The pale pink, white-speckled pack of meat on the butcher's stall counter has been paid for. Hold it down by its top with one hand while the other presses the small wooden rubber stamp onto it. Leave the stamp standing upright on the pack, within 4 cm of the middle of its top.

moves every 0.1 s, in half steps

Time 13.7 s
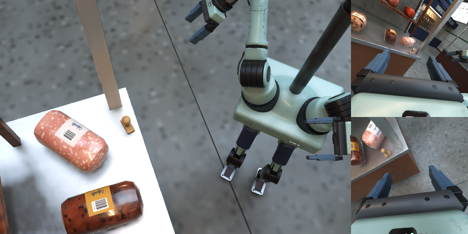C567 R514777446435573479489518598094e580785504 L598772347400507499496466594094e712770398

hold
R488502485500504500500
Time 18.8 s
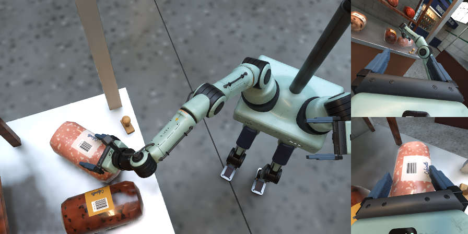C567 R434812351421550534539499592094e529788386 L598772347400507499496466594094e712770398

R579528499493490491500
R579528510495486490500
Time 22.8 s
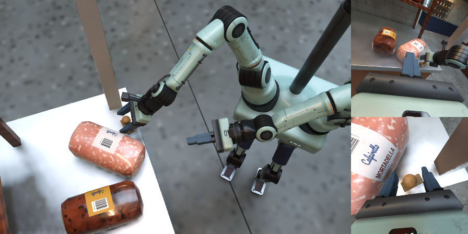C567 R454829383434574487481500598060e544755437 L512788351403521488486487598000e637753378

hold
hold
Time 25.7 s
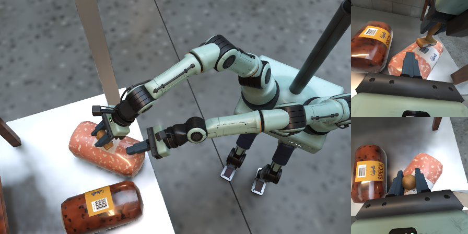C567 R440798355437574475463500593029e536763415 L464807349407532479478500598000e593787372

hold
hold
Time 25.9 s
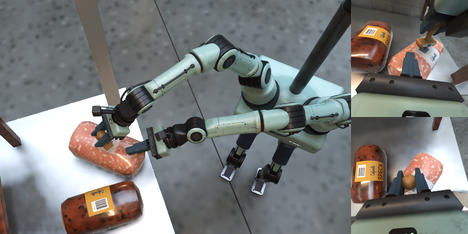C567 R439798355437573475463500593029e536763415 L464808349407532480478500598000e592787372

hold
L500502500
L499510502
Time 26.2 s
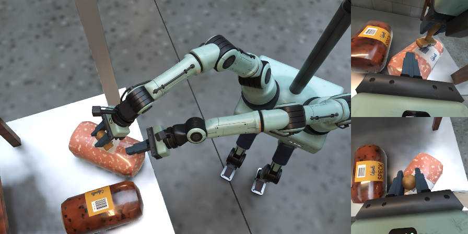C567 R440798355437573475463500593029e536763415 L464808349407531480478500598000e592787372

L499520502
L500528500
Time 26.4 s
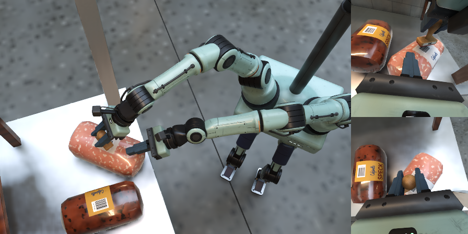C567 R440798355437573475463500593029e536763415 L464809349407531480478500598000e592787372

L500530500
R500500500 L500532500
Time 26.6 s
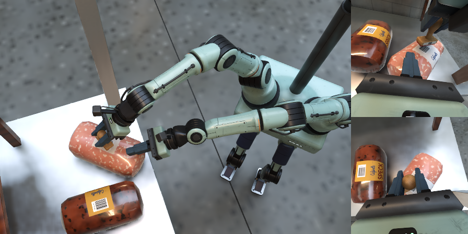C567 R440798355437573475463500593029e536763415 L464810349407529480479500598000e592787373

hold
hold
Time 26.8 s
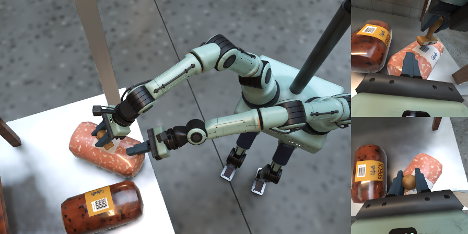C567 R440798355437573475463500593029e536763415 L464810349406529480479500598000e592786374

hold
hold
R498512499
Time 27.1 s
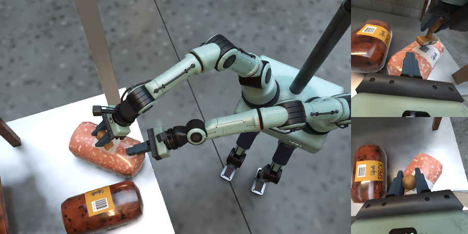C567 R440798355437573475463500593029e536763415 L464810349406529480479500598000e592786374

R498524499
R498532499 L501524498
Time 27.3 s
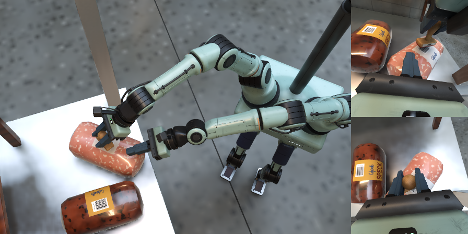C567 R440801355437573475463500593029e536763415 L464810349406529480479500598000e592786374

R499530497 L501522498
R499528497
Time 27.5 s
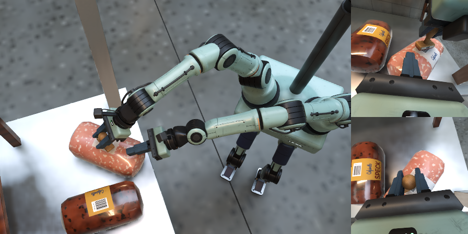C567 R440803355437573475463500593029e536763415 L464810349406529480479500598000e592786373

R499526497 L500522500
R498526499
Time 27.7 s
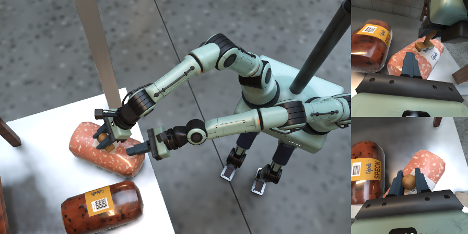C567 R440804355436573475463500593029e536762416 L464810349407529480479500598000e592786373

R498530499
R496530499
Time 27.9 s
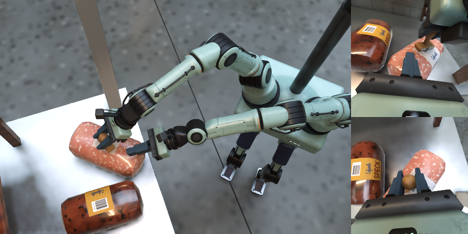C567 R440804355436572474463500593029e537762416 L464810349407529480479500598000e592787373

hold
hold
hold
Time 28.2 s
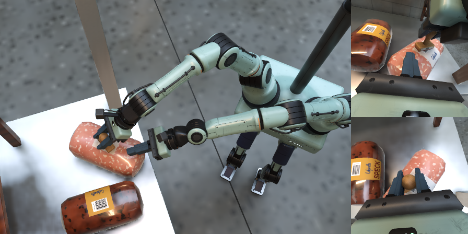C567 R440804355436572474463500593029e537762416 L464811349407529480479500598000e592787373

R494512498500498500531
R494496498499498502500
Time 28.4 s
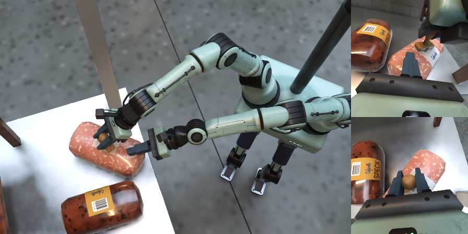C567 R440806355437573475463500593043e536762416 L464810349407529480479500598000e592787373

R493480495
R502474501499500502500 L503516499
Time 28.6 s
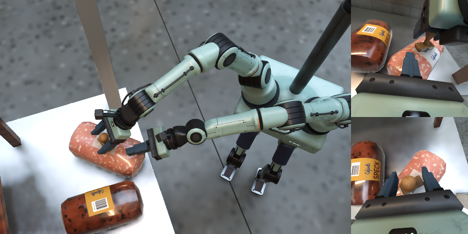C567 R439804355436572474462500593060e537762416 L464810349407529480479500598000e592786373

R511470504 L508494501501498496500
R521454507 L514468503501498498500
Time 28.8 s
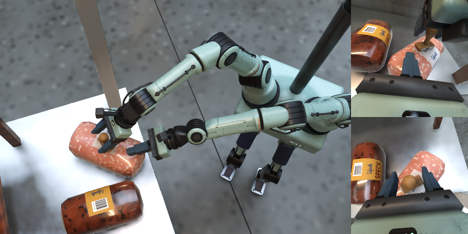C567 R440802355435572474462500593060e537762417 L464810349407530479478500598000e592786373

R534432512 L533442510500500500500
R546416519 L558424515
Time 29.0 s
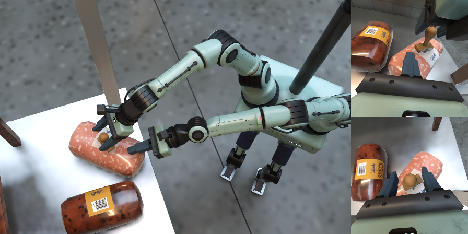C567 R442797356436572474463500593060e539760419 L466806349407530479478500598000e595783374

R552404521 L578430520
R552404521 L586440521
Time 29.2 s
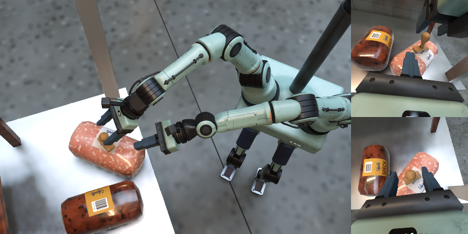C567 R447788358435572474463500593060e541758423 L472799351407530479478500598000e601775375

R548406520 L586452521
R544414518 L585460518
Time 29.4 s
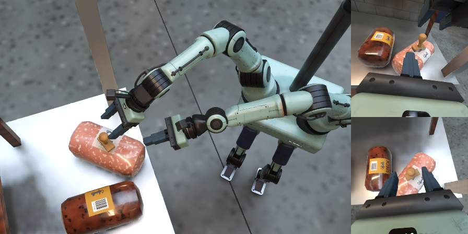C567 R452780360435572474462500593060e542757425 L480794353407529479478500598000e608767378

R539426516 L576470515
R530444511 L557480512
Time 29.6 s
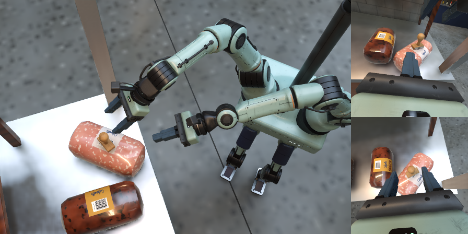C567 R455773361435572474462500593060e543756427 L487791354407530479478500598000e614762382

R516468508 L534490506
R506488502
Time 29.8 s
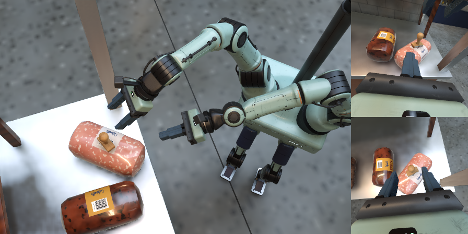C567 R457769362435572474463500593060e544756427 L491790355407529479478500598000e618759383

hold
hold
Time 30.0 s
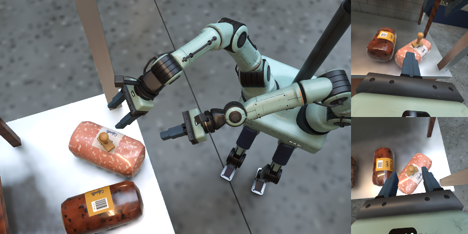C567 R458769362436572474463500593060e544756427 L492790355407530479478500598000e618759384

hold
L499500502500500500540
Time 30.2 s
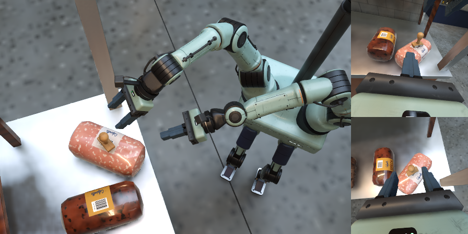C567 R458769362435572474463500593060e544756427 L492790355407530479478500598000e618759383

L499500502500500500540
L499502502500500500540
